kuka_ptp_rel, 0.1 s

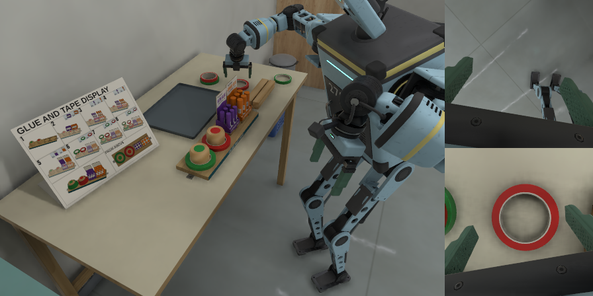R joints 119 100 -112 112 67 -91 -51, 284 -613 66, -16 -33 -93, -91 42 0, 110. L joints 125 73 -77 125 99 -102 -134, 395 341 286, 20 1 -98, -12 -99 -3, 110. Torso joints 456. Base. Camera 779 807 833, -21 -74 -64, -96 29 -3

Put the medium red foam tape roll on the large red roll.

R: PTP_REL {A1 -0.78, A2 -0.06, A3 -0.68, A4 -0.04, A5 -0.40, A6 1.29, A7 0.51}
